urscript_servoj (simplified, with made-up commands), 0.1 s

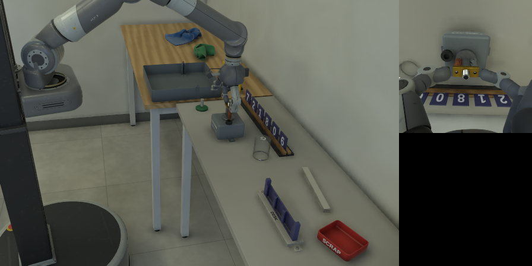R joints 22 47 5 75 -23 69 -114, 690 -208 121, 0 0 -100, 18 98 0, 48, tips 0 -37 158, 30 125 157, 0 35 160, -30 124 157. Torso joints 745. Base. Camera -16 -1429 829, 37 78 -51, 91 -41 4
servoj([0.3759, 0.8128, 0.0914, 1.3059, -0.4087, 1.2074, -1.9911])
rq_move(175)
set_thumb([0.000, -0.037, 0.158])
set_index([0.030, 0.125, 0.157])
set_middle([0.000, 0.035, 0.160])
set_ring([-0.030, 0.124, 0.157])
set_torso([0.745])
set_base([0.000, 0.000, 0.0000])

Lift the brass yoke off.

servoj([0.3766, 0.8117, 0.0920, 1.3069, -0.4083, 1.2061, -1.9925])
rq_move(176)
set_thumb([0.000, -0.035, 0.158])
set_middle([0.000, 0.032, 0.160])
